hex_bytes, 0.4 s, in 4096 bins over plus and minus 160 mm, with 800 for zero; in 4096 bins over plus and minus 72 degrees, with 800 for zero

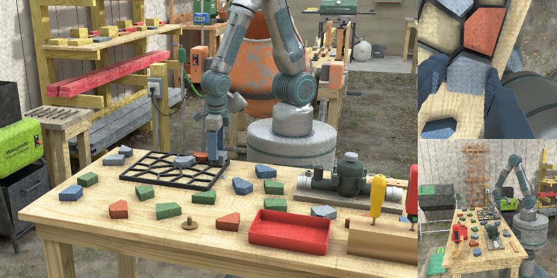R 31 574 1547, 5 99 14, 32 -15 94, 57. Base. Camera 625, 0 33 95, 100 1 0

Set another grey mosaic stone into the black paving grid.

7F77F78157FB7FF8007DB800800800
